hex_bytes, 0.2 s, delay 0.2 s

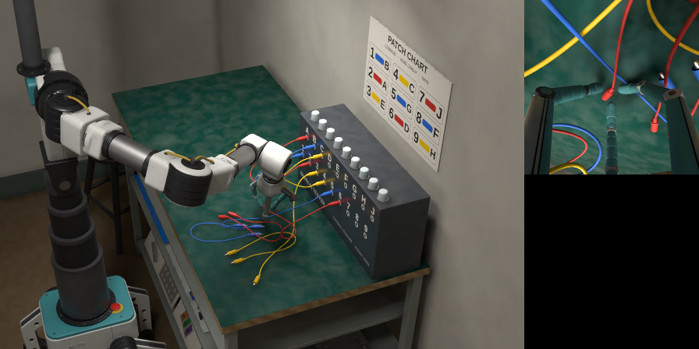R 11 1473 1834, -9 91 40, -93 7 -36, 26, tips 0 -20 199, 15 10 198, -18 10 200. Base. Camera 1489, 0 59 81, 100 0 0

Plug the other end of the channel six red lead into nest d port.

800800800800800800E088008358047A87D97F68327E6801800800800
